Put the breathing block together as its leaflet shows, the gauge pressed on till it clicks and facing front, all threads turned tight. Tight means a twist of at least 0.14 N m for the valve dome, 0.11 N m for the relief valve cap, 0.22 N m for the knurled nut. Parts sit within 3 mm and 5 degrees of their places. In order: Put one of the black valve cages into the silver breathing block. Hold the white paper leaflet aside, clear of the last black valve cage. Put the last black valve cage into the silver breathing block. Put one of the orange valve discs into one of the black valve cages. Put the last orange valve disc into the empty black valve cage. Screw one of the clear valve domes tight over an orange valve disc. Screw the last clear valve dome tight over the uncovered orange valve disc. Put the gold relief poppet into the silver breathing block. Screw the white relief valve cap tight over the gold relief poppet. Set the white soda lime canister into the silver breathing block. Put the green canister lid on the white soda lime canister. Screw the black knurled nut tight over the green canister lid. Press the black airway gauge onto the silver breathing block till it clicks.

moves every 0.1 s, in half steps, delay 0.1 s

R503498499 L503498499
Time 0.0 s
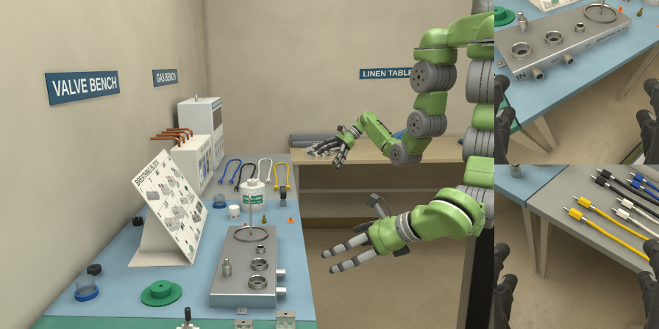C515 R590610676423562484461475588126t518426647i518574647m482574647r482426647e656595615 L554609448439555558567496574126t518574647i518426647m482426647r482574647e639595470

R503494499 L503494499
R503480499e500482500 L503480499e500482500
R503462499e500464500 L503464499e500464500
R503452499e500456500 L503452499e500456500
R503450499e499456502 L503450499e498456499
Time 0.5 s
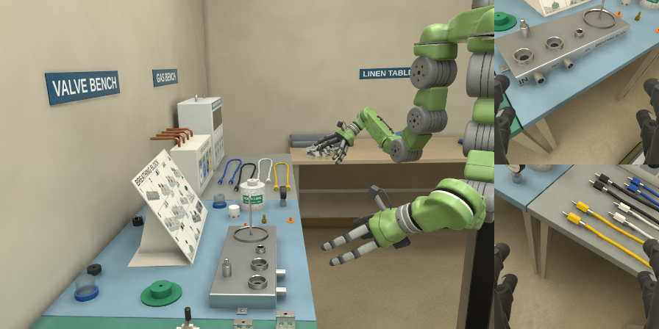C515 R590604676423562484461475588126t518426647i518574647m482574647r482426647e656591615 L555603448439555557567496574126t518574647i518426647m482426647r482574647e639591470

R501450498e499456502 L501452498e498456499
R501460498e500458500 L501460498e500458500
R501476498e501466496 L500476500e502466501
hold
L503500499
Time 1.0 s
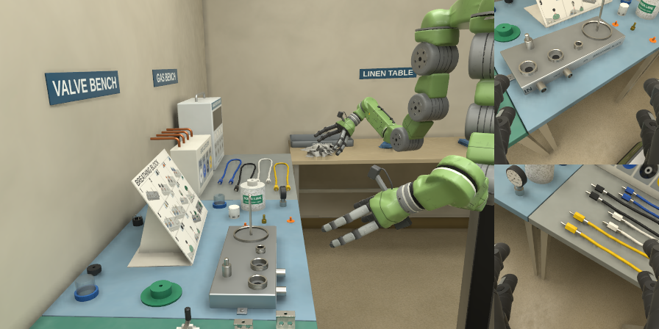C515 R590594676423562483461475588126t518426647i518574647m482574647r482426647e656580615 L554594448439555558567496574126t518574647i518426647m482426647r482574647e639579470

hold
hold
hold
R483492486491512492500t500505500i500495500m500495500r500505500 L508484477502486487500t500495500i500505500m500505500r500495500
R459488468481526482500t500510500i500490500m500490500r500510500 L515470452504470472500t500489500i500511500m500511500r500489500
R438488442470540473500t500511500i500489500m500489500r500511500 L519458428505452460500t500488500i500512500m500512500r500488500
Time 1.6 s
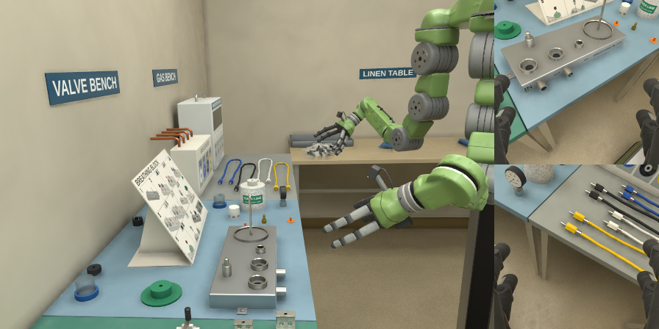C515 R588594675424563485463478590126t518427647i518572647m482572647r482428647e655579614 L555593446439557555563493577126t518573647i518427647m482427647r482573647e639579469

R426492424463554466500t500510500i500489500m500489500r500511500 L521450411507438454500t500491500i500511500m500511500r500489500
R423494417461564465500t500507500i500489500m500489500r500511500 L523444405508428455500t500494500i500511500m500511500r500489500
R425496414464568467500t500505500i500489500m500489500r500511500 L524444406508422459500t500495500i500511500m500511500r500489500
R434496408468570469500t500505500i500489500m500489500r500511500 L526444407505420467500t500495500i500511500m500511500r500489500
R446496404471574471500t500506500i500489500m500489500r500511500 L526442407502418475500t500493500i500511500m500511500r500489500e481470471
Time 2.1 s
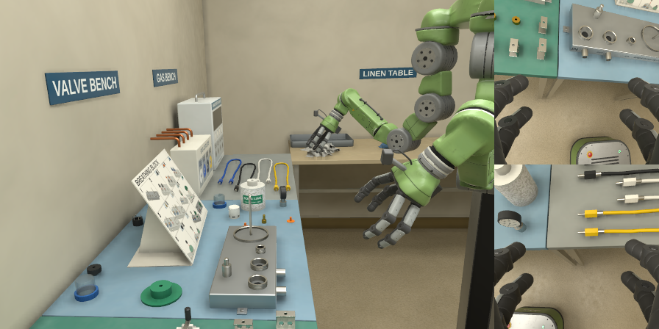C515 R569593655441581496512513598095t518443647i518554647m482554647r482446647e648578605 L560580422443578525503472596095t518558647i518446647m482446647r482554647e635569462

R460496397474576473500t500507500i500489500m500489500r500511500e472492470 L526444407502416482500t500492500i500511500m500511500r500489500e480474472
R473498396479572477500t500508500i500489500m500489500r500511500e482502483 L524446410501416488500t500492500i500505500m500505500r500495500e486466481
R486498423488552485500t500509500i500489500m500489500r500511500e484502484 L519456424498430496500t500491500i500505500m500505500r500495500e491472489
R495498453493532493500t500509500i500495500m500495500r500505500e491500492 L515464441496444502500t500491500e491486492
R500500467493524496500t500509500i500495500m500495500r500505500 L516470451495450504500t500498500i500508499m500508499r500492499
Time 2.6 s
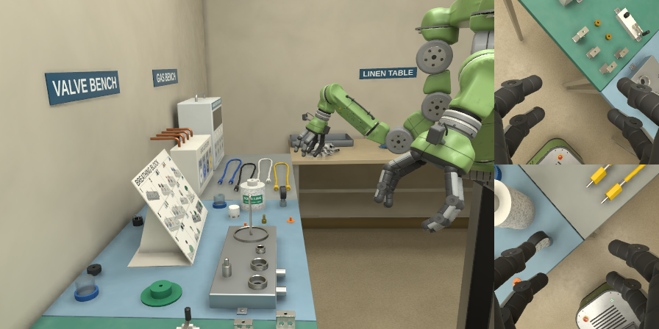C515 R559592630463592510571521567068t518454647i518538647m482538647r482462647e641576597 L567566397451586486434474570071t518546647i518458647m482458647r482542647e632560455

R502500475496516495500t500510500i500496500m500496500r500504500 L518464444496446507500t500500499i500501500m500501500r500499500
R503498488497508498500t500504499i500491498m500491498r500509498 L520456427494432513500t500498500i500503500m500503500r500497500
Rt500520495i500469490m500469490r500531490 L520454420492428519500t500478496i500527493m500527493r500473493
Rt500503500i500501500m500501500r500499500 L515462433491442521500t500498500i500499500m500499500r500501500
Ri500509502m500509502r500491502 L512474457493460514500t500502500i500493501m500493501r500507501
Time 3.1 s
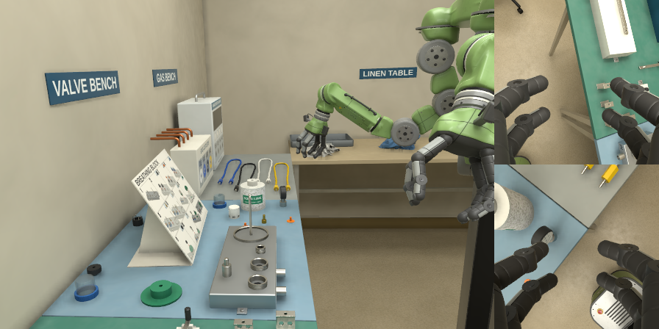C515 R559592624468594511580521556038t518469646i518523645m482523645r482477645e644568594 L572556377460581457409467524050t518536646i518469646m482469646r482531646e629557451

L507488483496482507500t500509501
R503498502 Lr500507501
Li500497500m500497500r500503500
hold
L502498501
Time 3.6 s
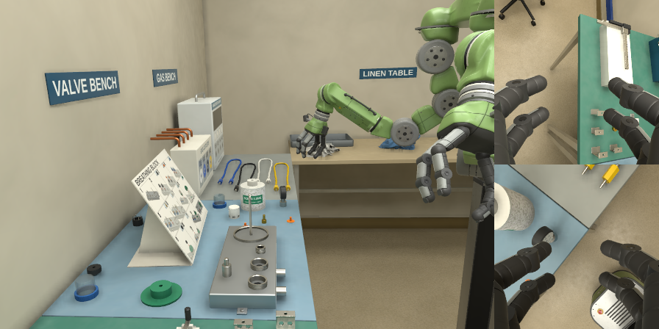C515 R559592624468594511580521556047t518468647i518532646m482532646r482468646e644568593 L573553371463577448408462509060t518538646i518463647m482463647r482538647e628557451

hold
R503500502
hold
hold
R503498502
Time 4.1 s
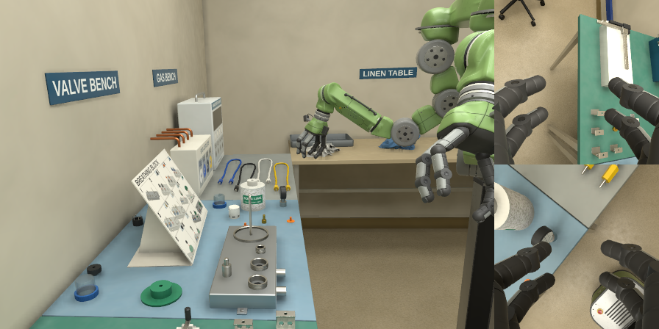C515 R559593624468594511580521556048t518468647i518532646m482532646r482468646e644568593 L573553371463577448408462509061t518538646i518462647m482462647r482539647e628557450

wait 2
B503500500
B508501500
B515502500
B522503501
B528504501
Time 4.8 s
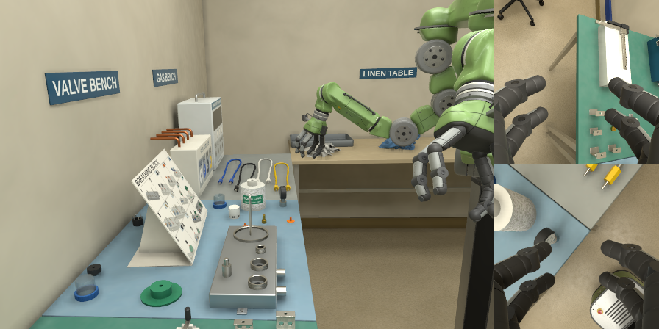C515 R557592624467594511580521556048t518468647i518532646m482532646r482468646e641568593 L571552371463577448408461509061t518538646i518462647m482462647r482539647e625557450

B533505501
R496502502 B538505500
B543506501
B547507501
B551507501
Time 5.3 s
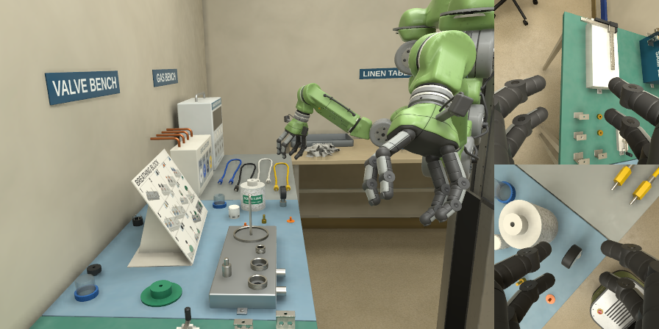C515 R537592623467594511580521557048t518468647i518532646m482532646r482468646e621568592 L551553370463577448408462509061t518538646i518462647m482462647r482539647e606557449

B554507501
B555507501
B557508501
B558508501
B558508501
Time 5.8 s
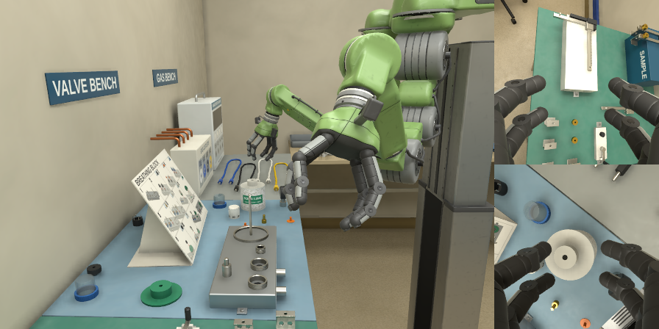C515 R506593621468594511580521557048t518468647i518532646m482532646r482468646e591568590 L521553368463577447408462508061t518538646i518462647m482462647r482539647e576557447

B556507501
B555507501
B553507501
B551507501
B547507501
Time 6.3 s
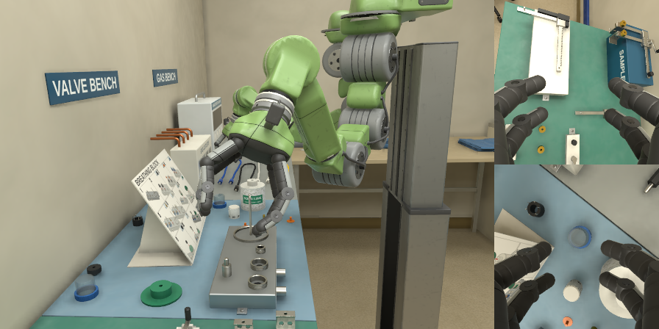C515 R475592619467594511579521557048t518468647i518532646m482532646r482468646e560568589 L491553365464577447408462508061t518538646i518462647m482462647r482539647e545557445

B542506501
B537505501
B532504501
B527504501
B521503500
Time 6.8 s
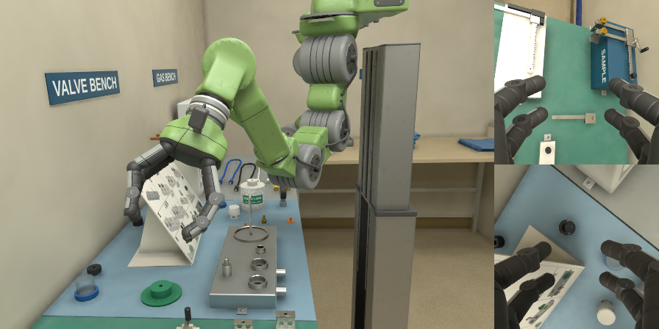C515 R451593617468594511579521558048t518468647i518532646m482532646r482468646e538568587 L469553363464577447408462508061t518538646i518462647m482462647r482539647e523557444

B514502500
B507501500
hold
hold
hold
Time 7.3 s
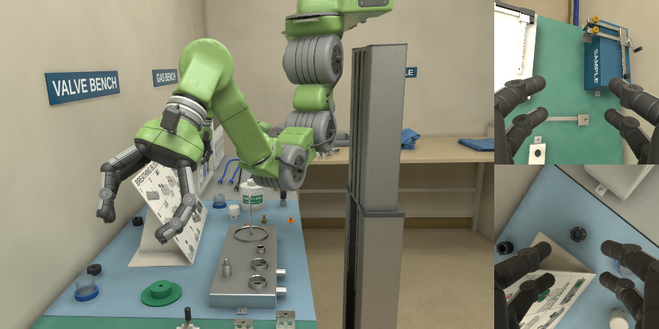C515 R445593616468594511579521558048t518468647i518532646m482532646r482468646e531568586 L462553363464577447408462508061t518538646i518462647m482462647r482539647e517557443

hold
hold
hold
hold
hold
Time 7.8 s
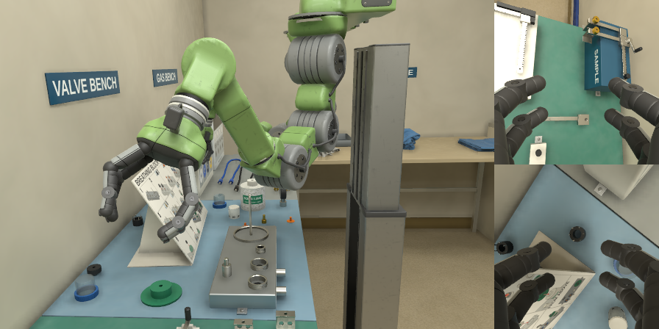C515 R445593616467594511579521558048t518468647i518532646m482532646r482468646e530568586 L462553363464577447408462508061t518538646i518462647m482462647r482539647e517557443

hold
R489514512508494491500
R476534525513488480500
R486548532507484464500
R504562534496480452500
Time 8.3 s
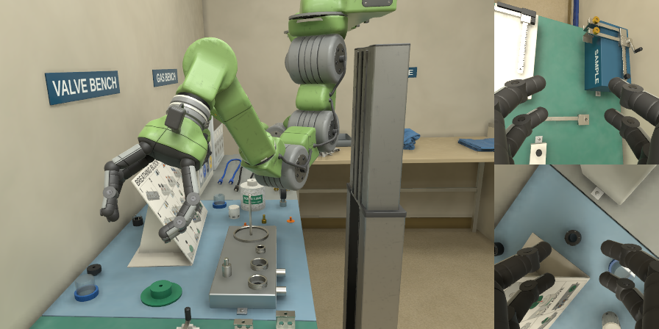C515 R443596619474595514578512562048t518468647i518532646m482532646r482468646e526568588 L463553363464577447408462508061t518538646i518462647m482462647r482539647e517557443

R498578521484478466500
R482594502476480486500e467488524 Le500502500
R468598491477492499500
R461592483484510502500
R465566477497528501500
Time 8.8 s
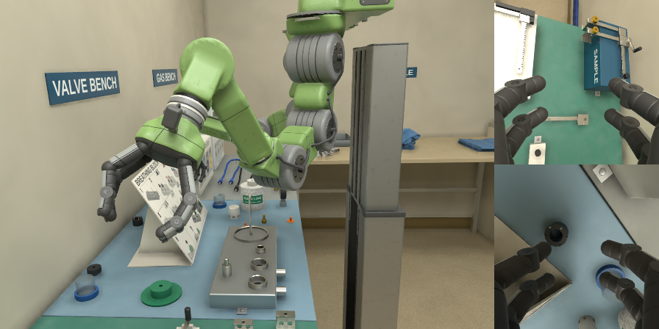C515 R439619621498600499568503573048t518468647i518532646m482532646r482468646e512563594 L462553363464577447408462508061t518539646i518462647m482462647r482539647e517557443

R473536475507538497500
R485514483507526497500
R496502495504510501500
hold
hold
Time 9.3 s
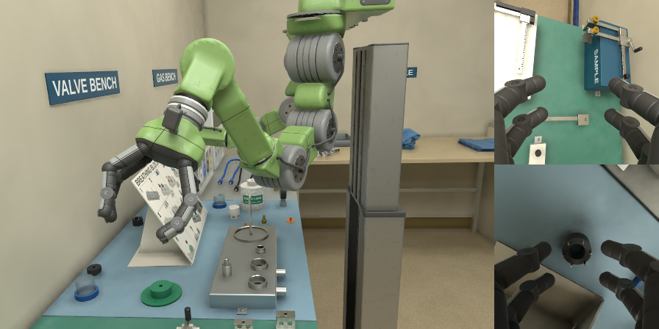C515 R432629617500600500582500557048t518468647i518532646m482532646r482468646e506563593 L462553363464577447408462508061t518539646i518462647m482462647r482539647e517557443

R503500502
R502500501
R502508501t500505500i500495500m500495500r500505500
R500524500498500499500
R503534499t500505500i500495500m500495500r500505500
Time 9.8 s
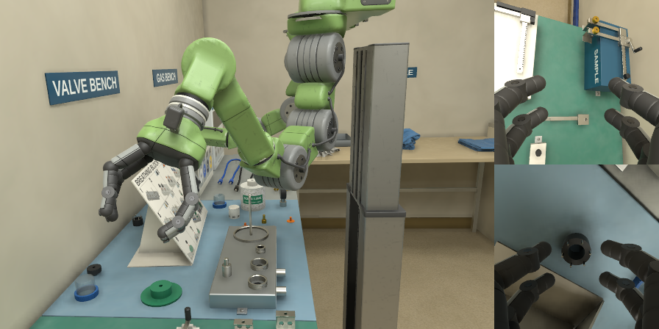C515 R433629617500600500582500557046t518469647i518531646m482531646r482469647e507564593 L462553363464577447408462508061t518539646i518462647m482462647r482539647e517557443

R503534499t500506500i500495500m500495500r500505500
R502528501t500505500i500495500m500495500r500505500
R503520502t500506500i500495500m500495500r500505500
R504512501t500505500i500495500m500495500r500505500
Rt500505500i500495500m500495500r500505500
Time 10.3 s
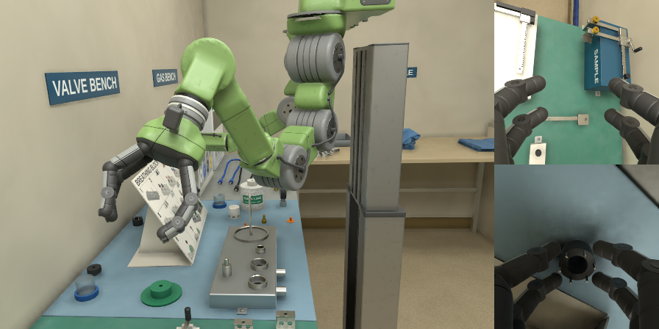C515 R433638617500600500582500557029t518478647i518523646m482523646r482477646e506565594 L462553363464577447408462508061t518539646i518462647m482462647r482539647e517557443

Rt500505500i500495500m500495500r500505500
Rt500505500i500495500m500495500r500505500
Rt500503500i500495500m500495500r500505500
Rt500500499i500500499m500501500r500505500
R502496501t500504498i500496498m500496498r500504498
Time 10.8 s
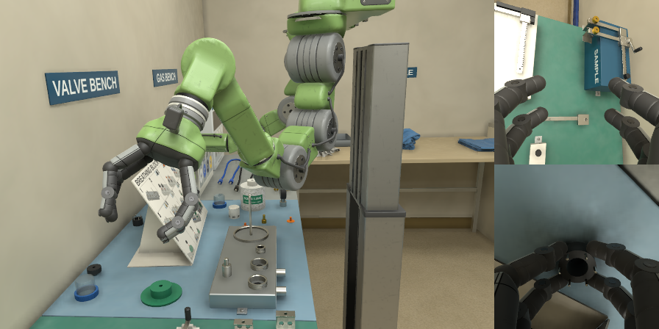C515 R433638616500600500582500557018t518484647i518518647m482518647r482483647e506565594 L462553363464577447408462508061t518539646i518462647m482462647r482539647e517557443

R502492501t500508497i500491496m500490496r500508496
R502484501t500509497i500487496m500486495r500510496
R503476502t500507498i500490497m500490497r500507497
R503472502
R502474501
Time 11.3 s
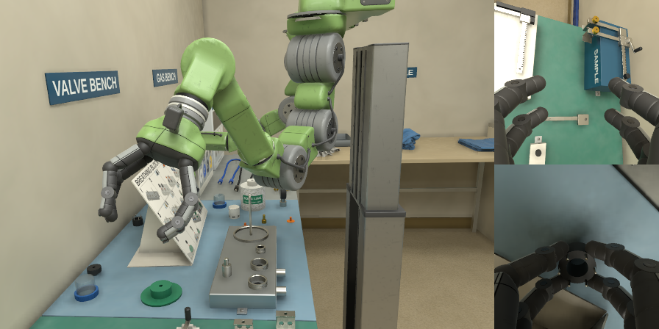C515 R433635617500600500582500557015t519485646i518516646m482516646r482485646e506565594 L462553363464577447408462508061t518539646i518462647m482462647r482539647e517557443

R502482501r500508497
hold
hold
Rt499508497i500490497m500490497r500509497
hold
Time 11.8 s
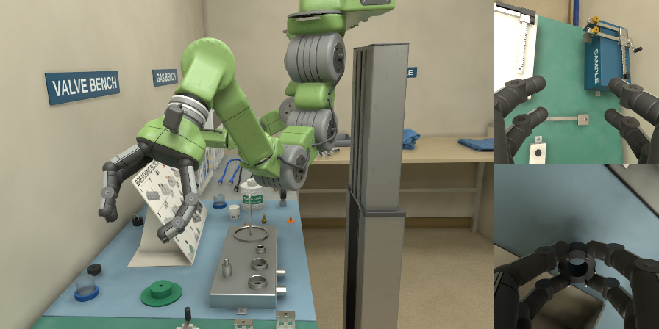C515 R433631617500600500582500557015t519485647i518516646m482516646r482485646e506564594 L462553363464577447408462508061t518539646i518462647m482462647r482539647e517557443

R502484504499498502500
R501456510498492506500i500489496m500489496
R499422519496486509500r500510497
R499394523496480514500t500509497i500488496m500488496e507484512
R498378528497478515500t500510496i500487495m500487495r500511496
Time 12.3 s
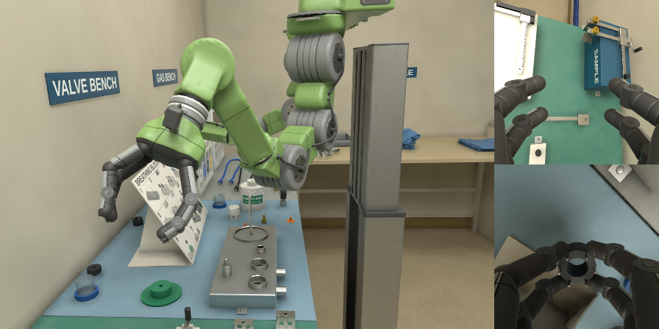C515 R432619619495600498577506563015t519485647i518516646m482516646r482485646e508562594 L462553363464577447408462508061t518539646i518462647m482462647r482539647e517557443

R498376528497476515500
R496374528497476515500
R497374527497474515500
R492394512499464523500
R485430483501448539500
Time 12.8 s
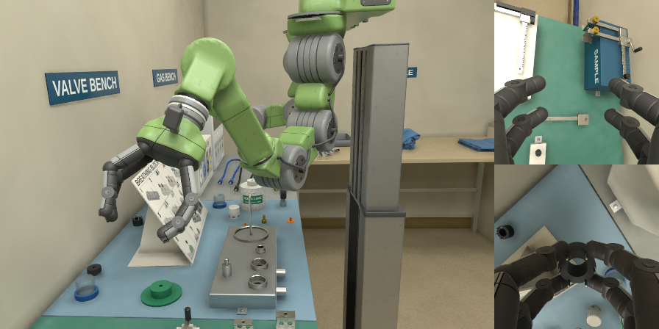C515 R430586626480598493558518579014t519486646i518516646m482516646r482485646e509552599 L462553363464577447408462508061t518539646i518462647m482462647r482539647e516557443

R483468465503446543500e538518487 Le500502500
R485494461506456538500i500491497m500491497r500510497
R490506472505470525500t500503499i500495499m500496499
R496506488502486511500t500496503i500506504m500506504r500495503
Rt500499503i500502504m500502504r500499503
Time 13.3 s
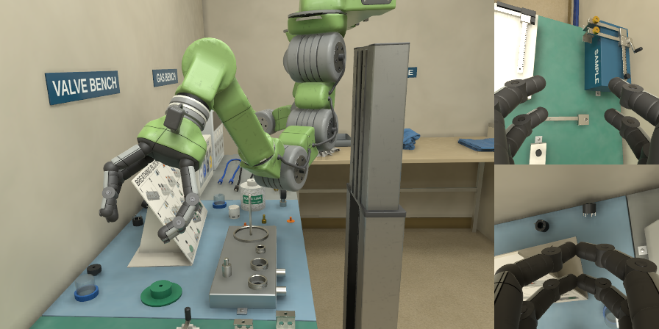C515 R426580617456588484517526595000t519493644i518506643m482507643r482494644e516556596 L463553363464577447408462508061t518538646i518462647m482462647r482539647e516557443

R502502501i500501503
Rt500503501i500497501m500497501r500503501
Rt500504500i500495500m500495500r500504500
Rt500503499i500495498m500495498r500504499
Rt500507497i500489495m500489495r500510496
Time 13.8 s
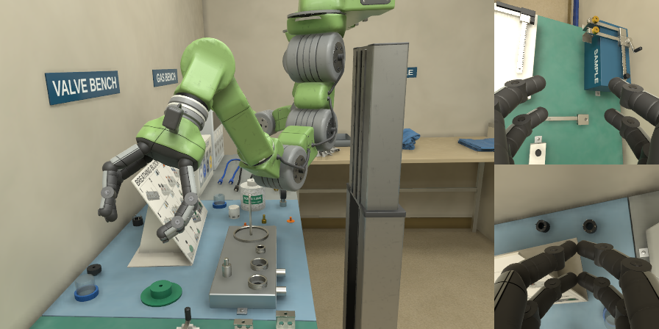C515 R425580617455588484516526595000t519494647i518507647m482507647r482493647e517557596 L462553363464577447408462508061t518539646i518462647m482462647r482539647e516557443

R502498501500498500500t500504498i500493497m500494497r500506497 L502496501
R498484499507486500500t500499499i500500499m500500499r500500499 L502472501498502499500
R496466495516470501500t500486501i500513501m500513501r500487501 L501440503498506496500
R494448491524452499500t500477500i500523500m500523500r500476500 L502448504498506496500
R493436488532438499500t500478500i500523500m500523500r500477500 L503478502
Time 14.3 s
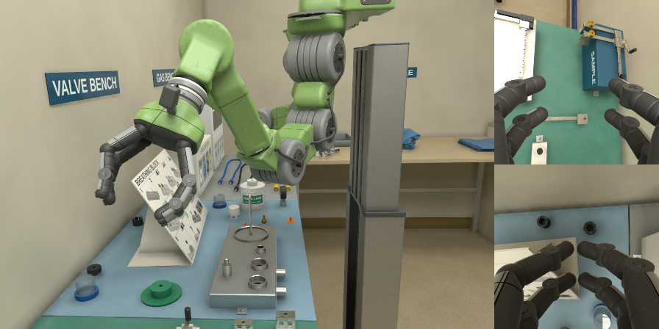C515 R425575616458589484501518598010t519486647i518512647m482512647r482488647e515555597 L462545363464577447408463511061t518539646i518462647m482462647r482539647e515554441

R490448486532430499500
R490472486530428498500r500493500
R492490490524438499500i500503500
R494496494519452501500
R498498496512472501500
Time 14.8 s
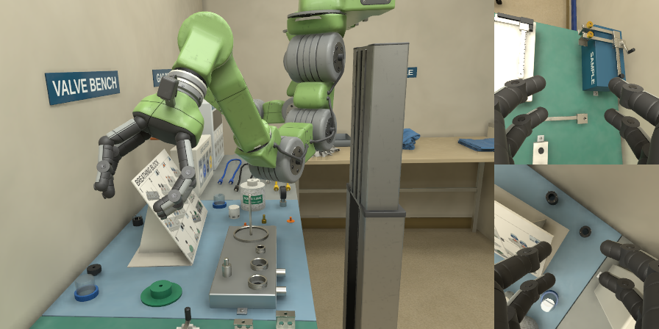C515 R422566613467594486443492582047t519468647i518531647m482532646r482469647e505546597 L462544363464577447407464511061t518539646i518462647m482462647r482539647e515552440

hold
hold
R503500502500500500500
hold
L503496502
hold
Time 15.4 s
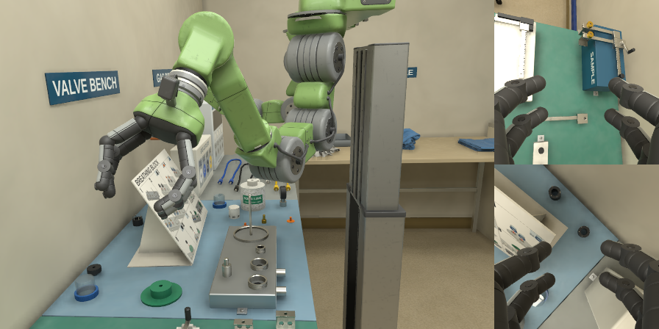C515 R422567612469594487436489576047t519468647i518532647m482532646r482468647e504546597 L462544363464577447407464511061t518539646i518462647m482462647r482539647e515552440

hold
R503498502
B505495500
B516485501
B525476501
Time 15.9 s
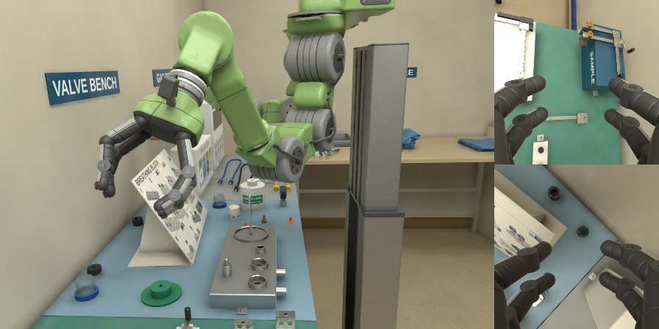C515 R421566613468594487437489576047t519468647i518532647m482532646r482468647e503546598 L462544364464577447407464511061t518539646i518462647m482462647r482539647e514552441

B527473501
B522478501
B512489501
hold
hold
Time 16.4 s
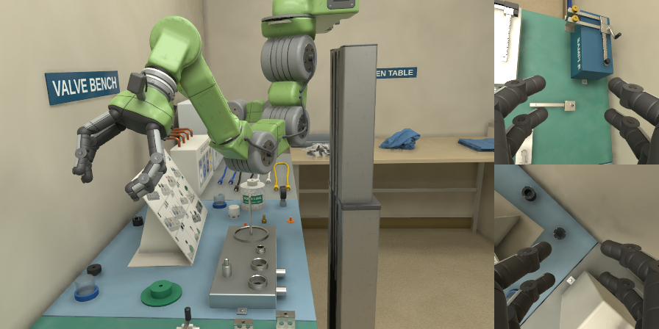C515 R407569628470594486436491576047t519468647i518532647m482532646r482468647e492546609 L449543379465576446407465511061t518539646i518462647m482462647r482539647e504552453

L524506475
R504496493500500500500
hold
hold
hold
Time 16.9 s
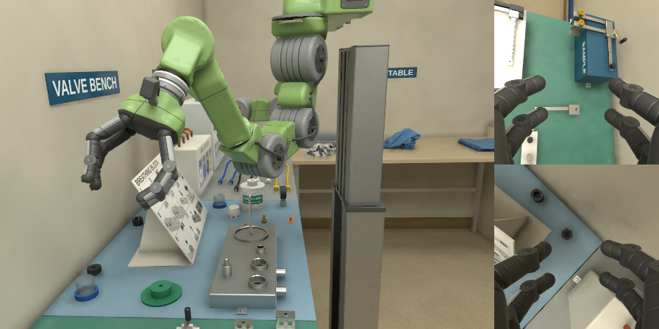C515 R411566623469594487436489576047t519468647i518532647m482532646r482468647e493546609 L453544374464577447407464510061t518539646i518462647m482462647r482539647e504552452

hold
hold
R518504495505480503500 L512500493
R519524501510458507500
R513558506515442503500
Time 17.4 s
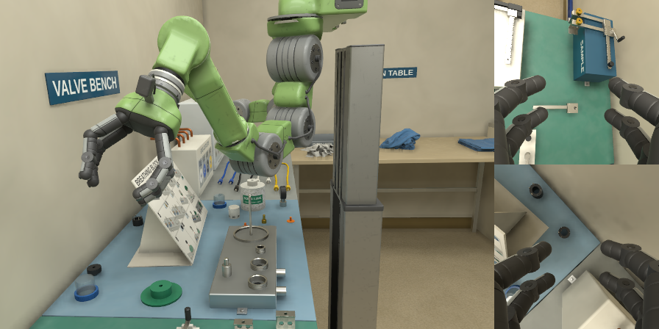C515 R412568624469594486429487569047t519468647i518532647m482532646r482468647e493547609 L453544375464577447407464511061t518539646i518462647m482462647r482539647e504552452

R504588508519432496500
R497600505518426495500
R490600501512426496500
R486598496507426500500
R486594493505426503500
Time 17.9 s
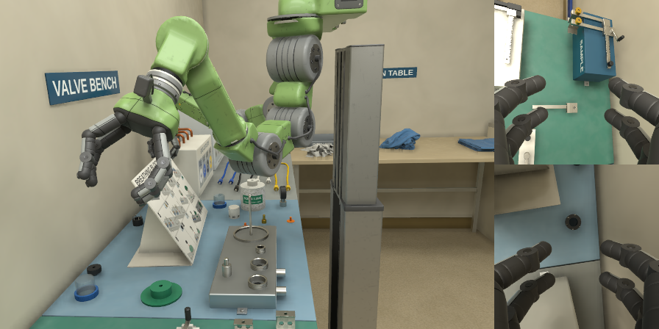C515 R411593624482597482402483509047t519468647i518532647m482532646r482468647e491557610 L452544375464577447407464511061t518539646i518462647m482462647r482539647e504552452

R486594488504424508500 L506498499
R482594483506426509500
R481594475514428507500
R480586465523432506500
R485568461525446502500
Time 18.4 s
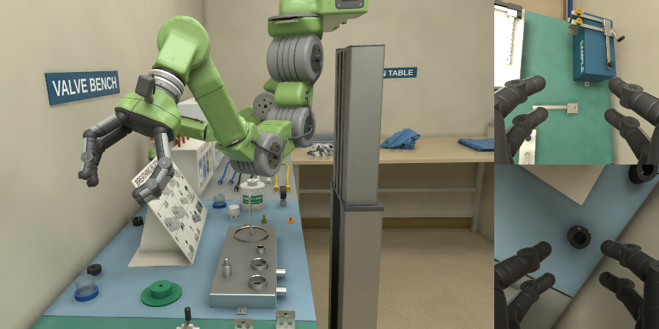C515 R406619619492598481421482442047t519468647i518532647m482532646r482468647e485562609 L452544375464577447407464511061t518539646i518462647m482462647r482539647e504552452

R490546465523462501500
R497522479516480501500
hold
R503498502
hold
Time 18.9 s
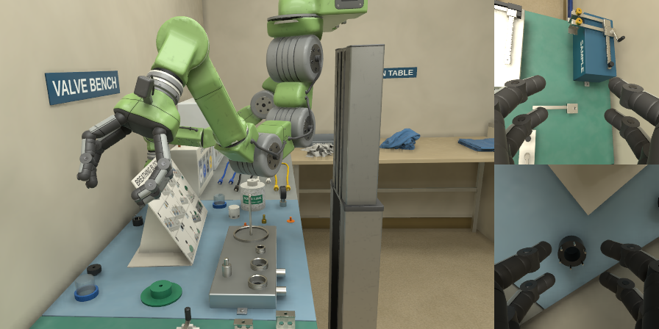C515 R404628613495600493437491423047t519468647i518532647m482532646r482468647e483563603 L452544375464577447407464511061t518539646i518462647m482462647r482539647e504552452

hold
hold
R498516503t500505500i500495500m500495500r500505500
R497534508498498499500
R497540508t500505500i500495500r500505500
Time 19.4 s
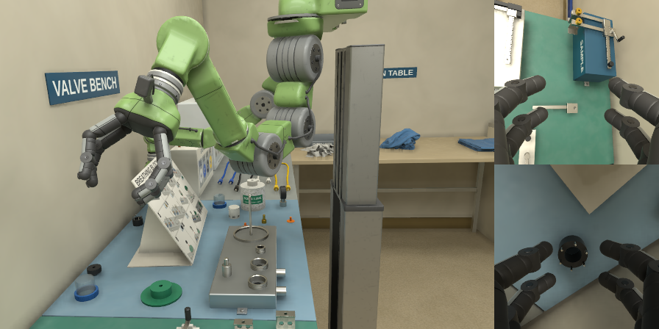C515 R403631614495600493437491423043t519471647i518530647m482530646r482470647e483563603 L452544375464577447407464511061t518539646i518462647m482462647r482539647e504552452

R498536506t500505500i500495500m500495500r500505500
R502526504t500505500i500495500r500505500
R503516502t500505500i500495500m500496500r500505500
Rt500505500i500495500m500496500r500505500
Rt500505500i500495500m500496500r500505500
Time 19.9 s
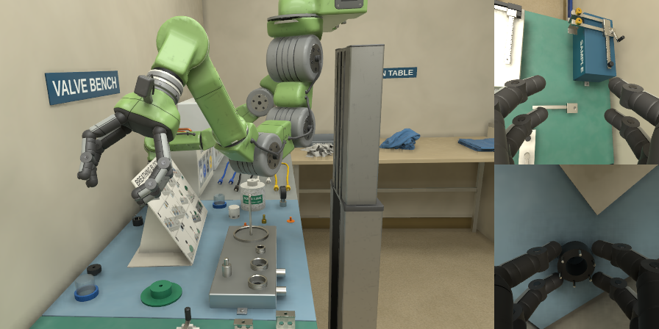C515 R403639615496600492438491422027t519479646i518522647m482523646r482478647e480562604 L452544375464577447407464511061t518539646i518462647m482462647r482539647e504552452

Rt500505500i500495500m500496500r500505500
Rt500505500i500495500m500496500r500505500
Rt500505500i500495500m500496500r500505500
Rt500499500i500500499m500499500r500500499
R503494502t500503499i500494498m500495499r500505498
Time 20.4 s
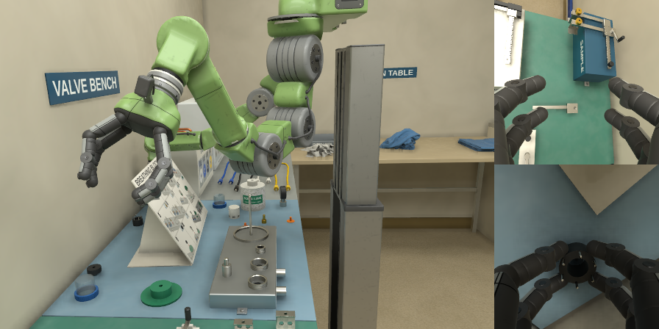C515 R403638615495600492438491422017t519485647i518518647m482519647r482483647e481562604 L452544375464577447407464511061t518539646i518462647m482462647r482539647e504552452

R503488502t500507497i500489496m500490497r500510496
R502480501t500510496i500486495m500487495r500514495
R503474499
R503472499r500513495
R503478502t499507497m500490496
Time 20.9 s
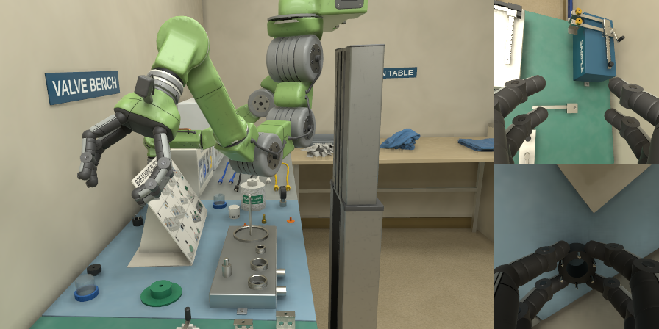C515 R403634615495600492438491422013t519486646i518516646m482516646r482484646e481562604 L452544375464577447407464511061t518539646i518462647m482462647r482539647e504552452

R503488502
hold
hold
R503476507499482502500
R505448511498462506500
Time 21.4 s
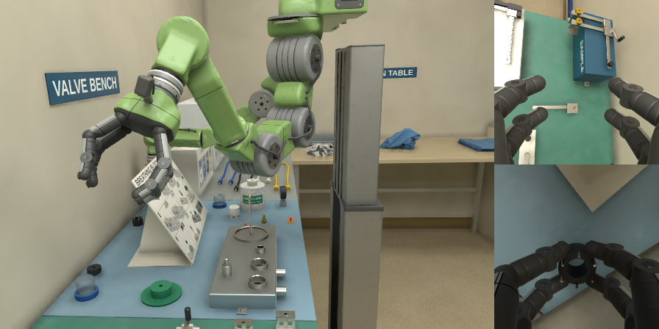C515 R403631615495600492439491421013t519486646i518516646m482517646r482484646e482562604 L452544375464577447407464511061t518539646i518462647m482462647r482539647e504552452

R506420513499450509500
R505402511501446510500e504496505
R501390503505456511500e497490501
R498390496506470509500e489482498
R496392485507486507500
